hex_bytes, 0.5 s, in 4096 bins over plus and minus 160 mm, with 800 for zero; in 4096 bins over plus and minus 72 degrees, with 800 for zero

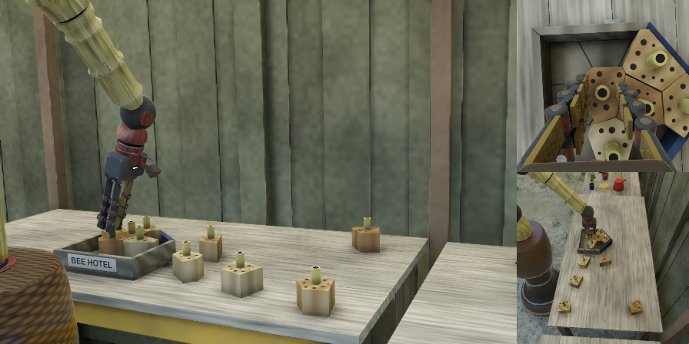R -361 311 1392, -31 94 16, 44 -1 90, 32. Camera 416, 0 15 99, 100 3 0

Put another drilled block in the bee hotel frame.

506A474D97937FC917C2A
